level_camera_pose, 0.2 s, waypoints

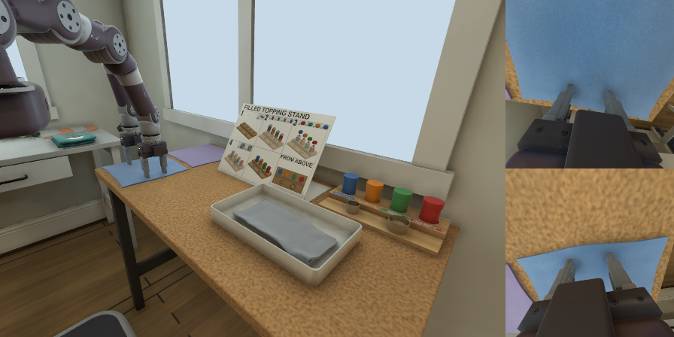R -375 377 893, -1 100 0, -70 -1 -71, 60. L -507 377 1032, 0 100 0, -70 0 -71, 60. Base. Camera 393, 1 37 93, 100 -2 0
R406594473499600500430499429060 L373594508500600500430500429060 B500500500

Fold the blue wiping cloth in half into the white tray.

R406595473499600499430499429060 L373595508500600500430500429060
